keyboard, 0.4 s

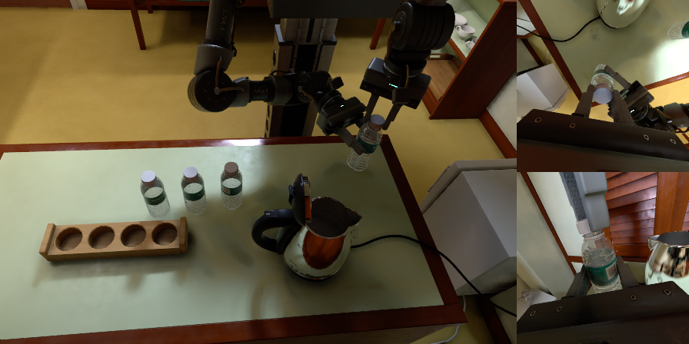R 281 561 512, 53 9 -84, -85 -1 -53, 45. L 278 485 514, 0 100 1, -88 0 48, 31. Camera 1568, 4 80 60, 100 -5 0

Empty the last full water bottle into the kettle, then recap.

R> r1 q5 x5 L> e46 x31
